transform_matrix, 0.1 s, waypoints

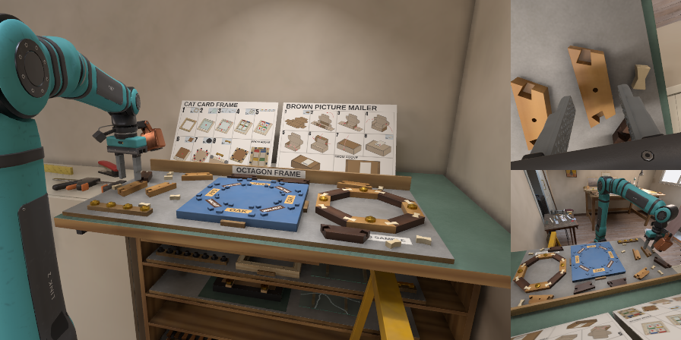R 539 299 62, 0 0 -100, -11 99 0, 47. Base. Camera -138 -460 338, 87 42 -26, 44 -90 1
matrix: -0.994 -0.106 -0.002 0.539 -0.106 0.994 -0.001 0.299 0.002 0.000 -1.000 0.062; gripper: 0.047
base: 0.000 0.000 0.000

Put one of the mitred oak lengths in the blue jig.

matrix: -0.994 -0.107 -0.002 0.539 -0.107 0.994 -0.001 0.298 0.003 0.000 -1.000 0.045
